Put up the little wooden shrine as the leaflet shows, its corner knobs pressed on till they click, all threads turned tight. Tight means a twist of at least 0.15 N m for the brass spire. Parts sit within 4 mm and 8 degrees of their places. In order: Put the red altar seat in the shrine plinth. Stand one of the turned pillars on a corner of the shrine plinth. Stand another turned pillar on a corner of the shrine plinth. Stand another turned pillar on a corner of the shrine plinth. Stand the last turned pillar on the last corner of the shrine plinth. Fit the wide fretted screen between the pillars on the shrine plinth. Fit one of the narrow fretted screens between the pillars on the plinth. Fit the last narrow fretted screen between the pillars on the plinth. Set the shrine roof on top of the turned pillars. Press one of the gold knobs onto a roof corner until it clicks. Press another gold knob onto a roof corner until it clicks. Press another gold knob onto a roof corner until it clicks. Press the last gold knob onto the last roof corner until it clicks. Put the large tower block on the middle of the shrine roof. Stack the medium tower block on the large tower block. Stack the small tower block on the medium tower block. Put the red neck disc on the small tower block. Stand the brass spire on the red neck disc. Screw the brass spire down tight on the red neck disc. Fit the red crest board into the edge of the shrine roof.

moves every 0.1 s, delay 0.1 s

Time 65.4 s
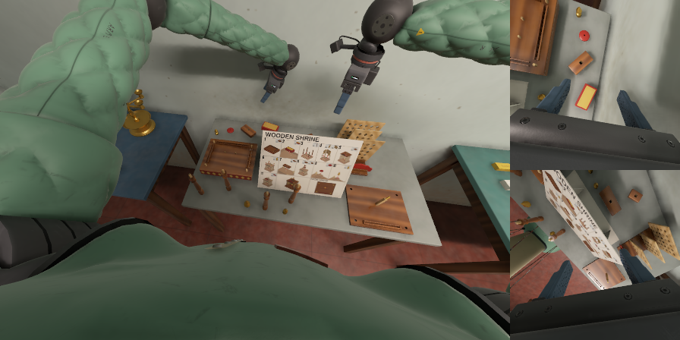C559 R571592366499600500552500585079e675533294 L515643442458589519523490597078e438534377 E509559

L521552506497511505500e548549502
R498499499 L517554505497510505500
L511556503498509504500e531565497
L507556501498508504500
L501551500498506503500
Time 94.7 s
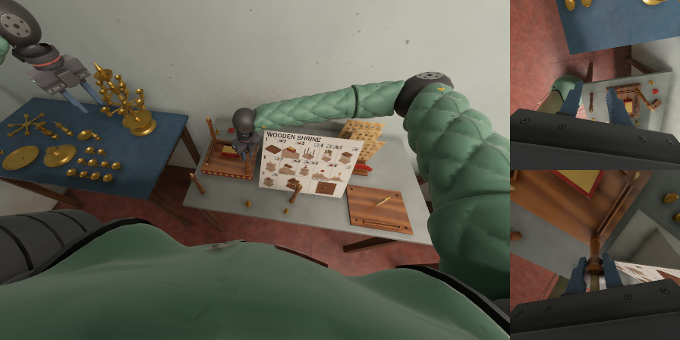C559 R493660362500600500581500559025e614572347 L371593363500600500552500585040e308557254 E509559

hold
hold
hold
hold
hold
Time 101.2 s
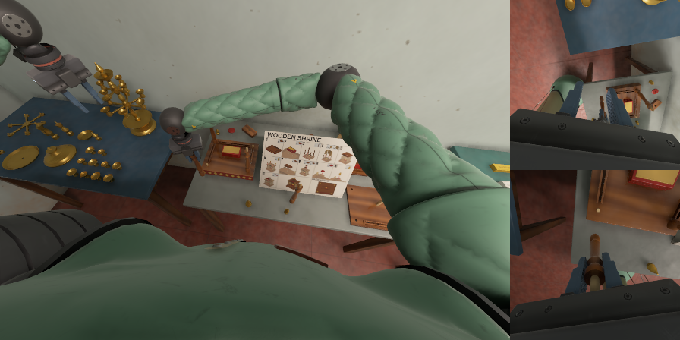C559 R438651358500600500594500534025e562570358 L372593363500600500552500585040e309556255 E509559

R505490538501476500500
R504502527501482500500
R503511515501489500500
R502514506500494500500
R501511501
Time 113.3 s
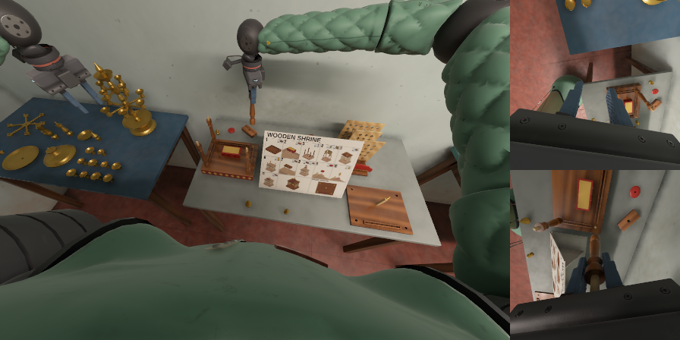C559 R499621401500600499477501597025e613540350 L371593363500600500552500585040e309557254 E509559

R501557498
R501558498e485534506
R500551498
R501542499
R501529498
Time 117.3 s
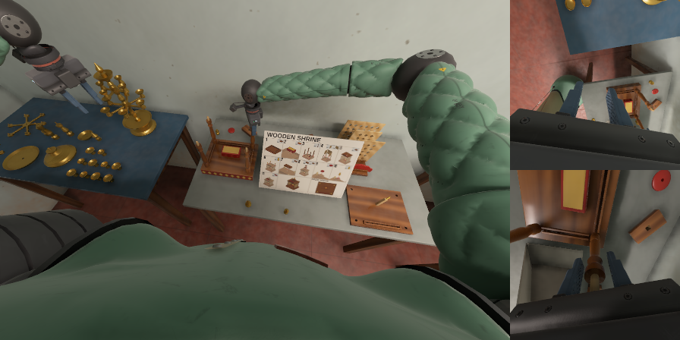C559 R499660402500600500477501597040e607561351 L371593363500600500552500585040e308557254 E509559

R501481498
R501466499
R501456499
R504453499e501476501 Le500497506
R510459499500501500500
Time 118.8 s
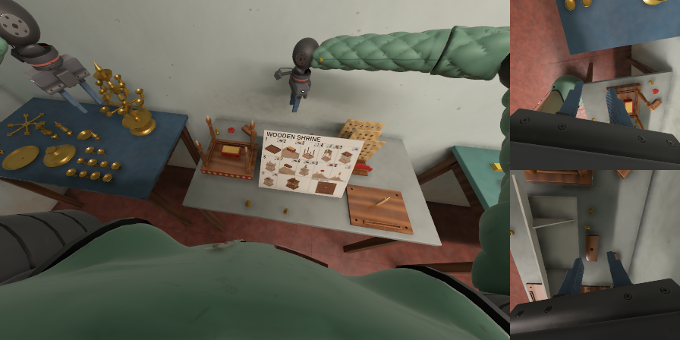C559 R547628406500600499489501599039e643541332 L370592363500600500552500585040e308556254 E509559

R560499505500504499500
R558500504500504499500e521500481
R558500505500505500500
R557501505501504500497
R558503505500504500500
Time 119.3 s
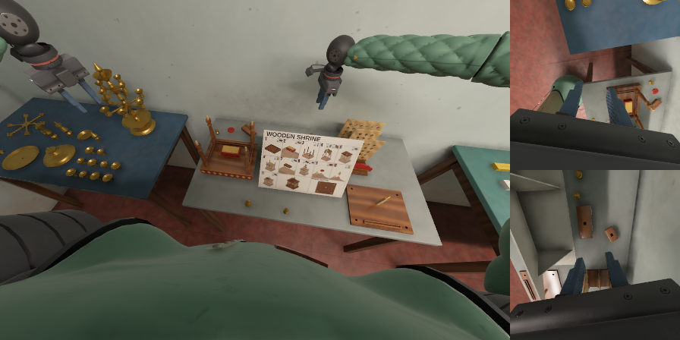C559 R577627410500600499497501600032e658541319 L370592363500600500552500585040e307556254 E509559

R558504504500504500500
R560505505500505500500e514503484
R558506505501504499500
R557506505501504499500
R558509504500504500500
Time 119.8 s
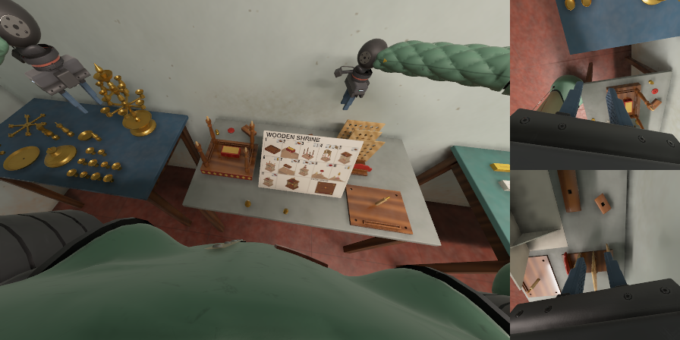C559 R611632413500600500506500600032e670545305 L370593364500600500552500585040e307556254 E509559

R556509504500504500500
R557512505500505500500e504509495
R557516505500505500500e503509497
R553519504500504500500e500511500
R541524502501503499500
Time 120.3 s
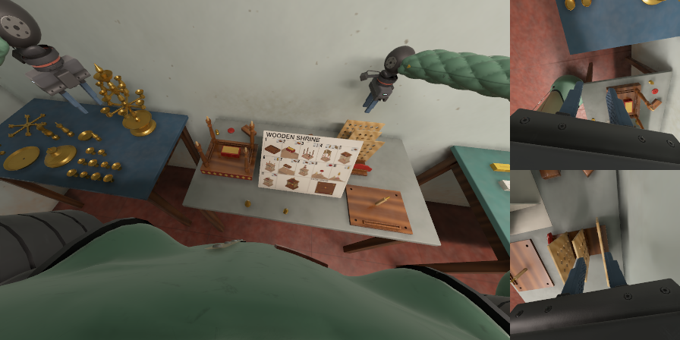C559 R637639416500600499513501599032e674548300 L370593364500600500552500585040e307556254 E509559

R530527501501502499500
R515523500
R505516499500501500500
R501507499
hold
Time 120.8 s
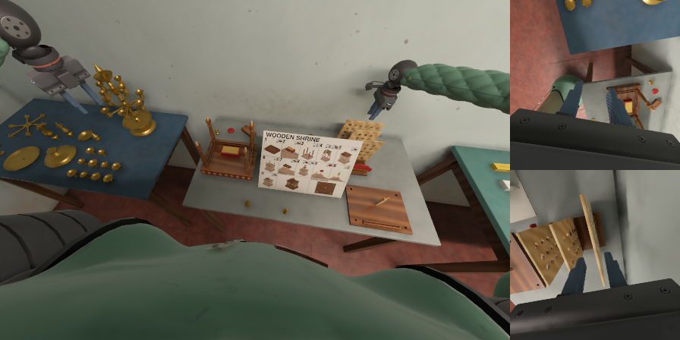C559 R647651417500600499516501599032e674554299 L369593364500600500552500585040e307556254 E509559

hold
R501503499
R501509499
R500519500
R500525500
R500526499
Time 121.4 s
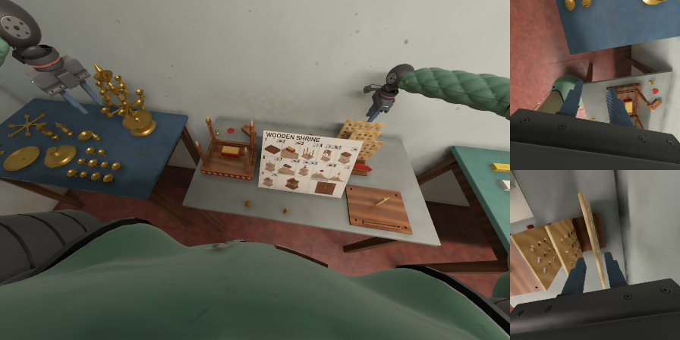C559 R647656417500600499516500599032e673557301 L370593364500600500552500585040e307556254 E509559

R501524499
R501516499501500500500
R501510498
hold
hold
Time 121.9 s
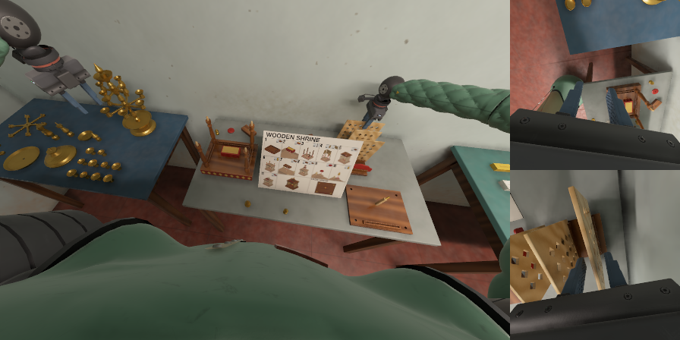C559 R647666417500600500516500599032e672561302 L370593363500600500552500585040e307556254 E509559

R500499499500500500468
hold
hold
hold
hold
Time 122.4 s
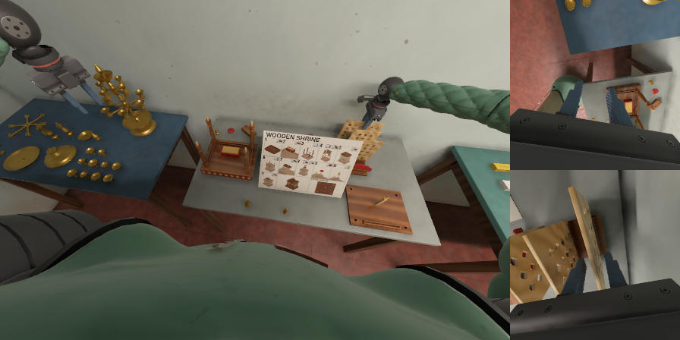C559 R647666417500600500516500599032e672562302 L370593364500600500552500585040e307556254 E509559

hold
hold
hold
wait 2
R501491499
R500482499e498494503
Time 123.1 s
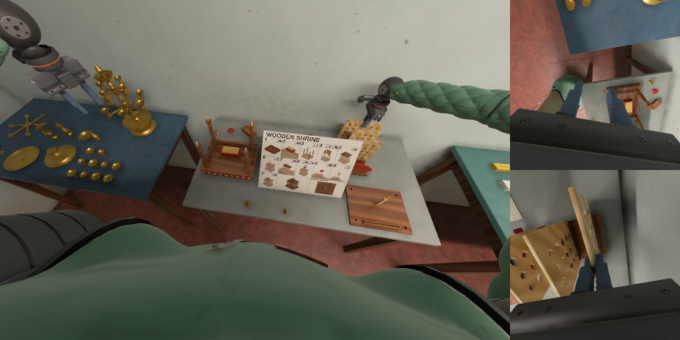C559 R647666417500600500516500599006e672561302 L370593364500600500552500585040e307556254 E509559

R497468499e499485503
R491458498
R478454497
R466459496
R457464497
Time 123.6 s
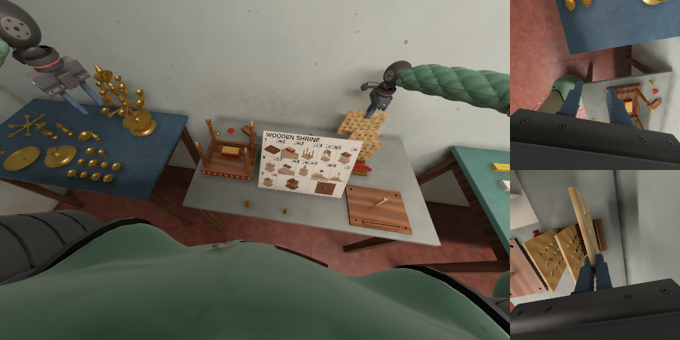C559 R640649417500600500516500599006e673553300 L369593363500600500552500585040e307556254 E509559

R453467498
R450471497e488488517 Le500496508
R451473497e487488517
R449475496e485490520 Le500501507
R449475496e483490521
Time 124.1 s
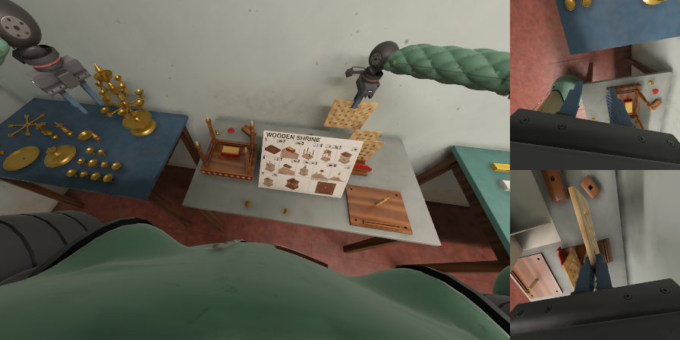C559 R615633416501600500516500599006e671546305 L370593364500600500552500585040e307556254 E509559

R448478496
R447477497
R447480496
R447480496
R446482496e473491527
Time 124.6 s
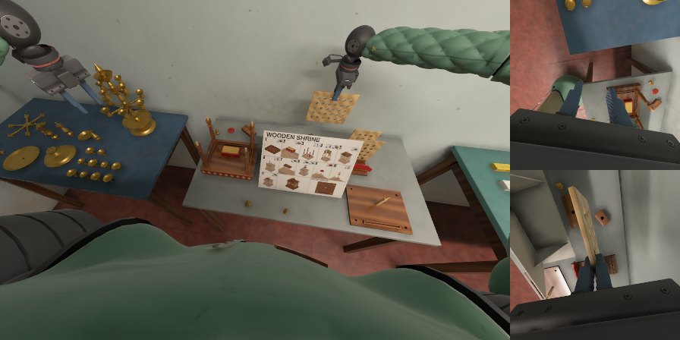C559 R584621414501600500516500599006e661540316 L370593363500600500552500585040e307557254 E509559

R446481496
R447482496
R447483496
R445484496
R447485496e464494528
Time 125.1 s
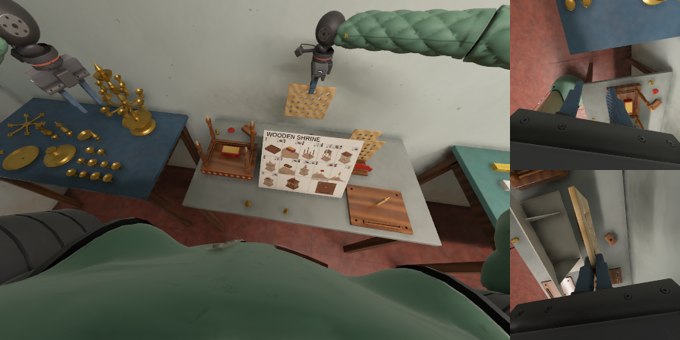C559 R556612413501600500516500599006e648534328 L370593363500600500552500585040e308557254 E509559

R445485496e463493527
R444485496e459494528
R444486496e458497527
R446487496e458498525
R445488496e455499525
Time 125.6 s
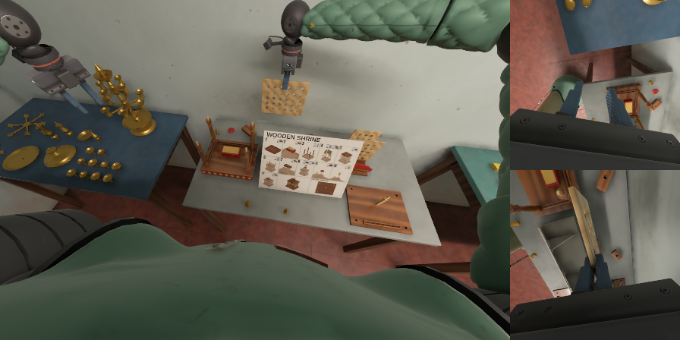C559 R526606412500600500516500599006e630530340 L370593363500600500552500585040e308557254 E509559

R446489496e454497523
R445490496
R445491496
R444493495
R445495496
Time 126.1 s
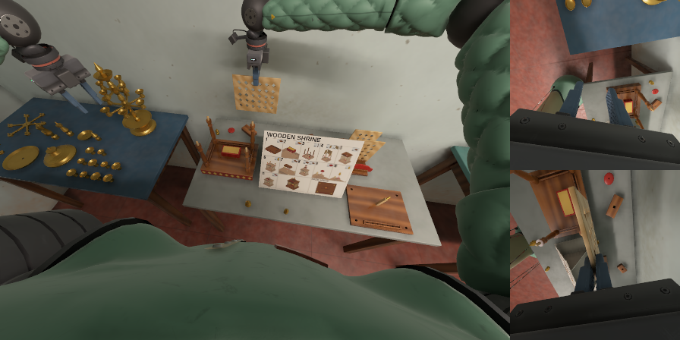C559 R500602411501600500516500599006e612528348 L371593363500600500552500585040e308557254 E509559

R445499496
R449503496
R459510496
R471519497e464514509
R488531498
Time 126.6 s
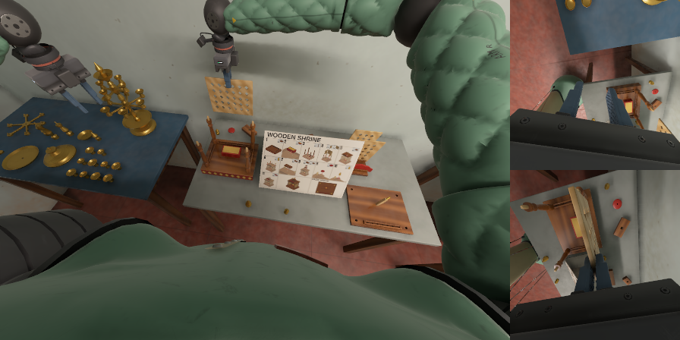C559 R474607409501600500516500599006e588531356 L371593363500600500552500585040e309557254 E509559

R498542498
R502551499
R502554499
R501556498
R500554498
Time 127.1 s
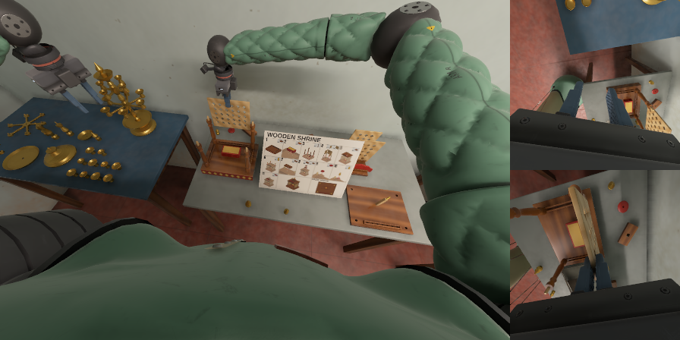C559 R472631409500600500516500599006e585543357 L371593363500600500552500585040e309557254 E509559

R500547498
R501539499
R502528498
R502517499
R501506499
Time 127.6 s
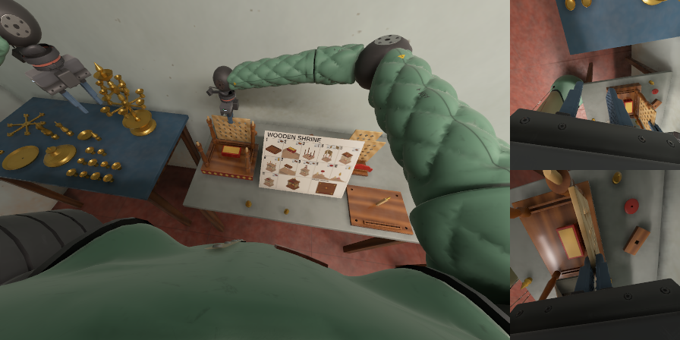C559 R472652409500600500516500599006e582557357 L371593363500600500552500585040e309557254 E509559

hold
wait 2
R500498496
R500498494
R500499494e491501501
R501499494
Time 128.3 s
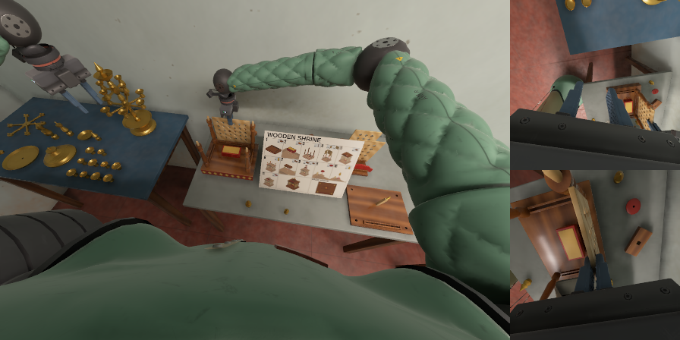C559 R472654408500600500516500599006e582557358 L371593363500600500552500585040e309556254 E509559

R500498494
R500499494
R500500496
R501502497
R501503498
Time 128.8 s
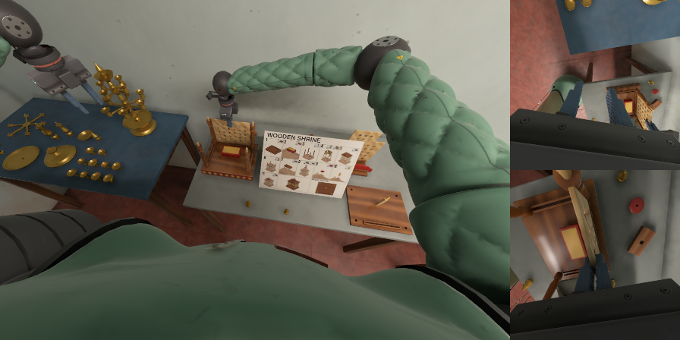C559 R472655406500600500516500599006e582558358 L371593363500600500552500585040e309557254 E509559

R501503499
R501503499
R501503499
R501503499
R501503499
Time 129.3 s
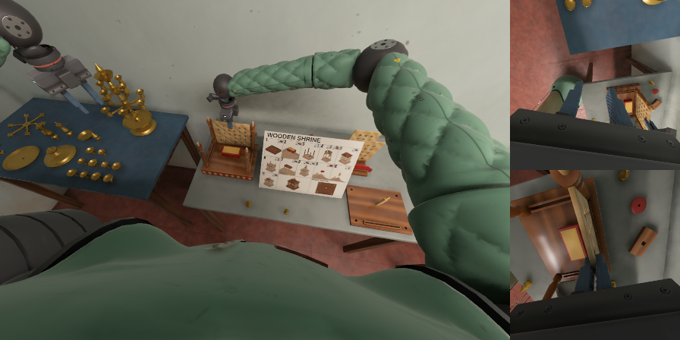C559 R472657406500600500516500599006e582559358 L371593363500600500552500585040e309557254 E509559

hold
hold
R501500499501500500510
R501500499500500500504
R501499499
R501496499
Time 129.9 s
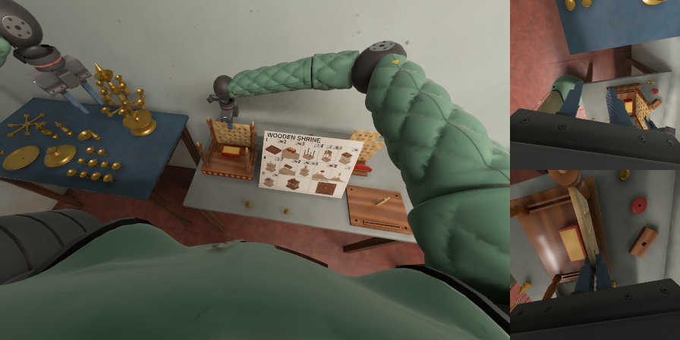C559 R472658406500600500516500599007e581560358 L371593363500600500552500585040e309557254 E509559

R501491499501500500500
R501484498
R501479498
R501477499
R501480499
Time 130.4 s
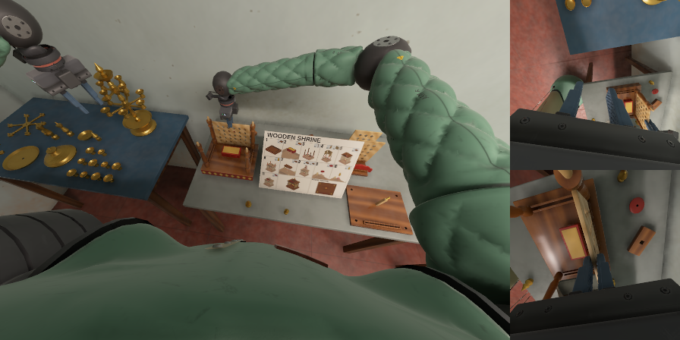C559 R472653406500600500516500599009e582557357 L371593363500600500552500585040e309557254 E509559

R501485499
R501491499
R501495499
hold
hold
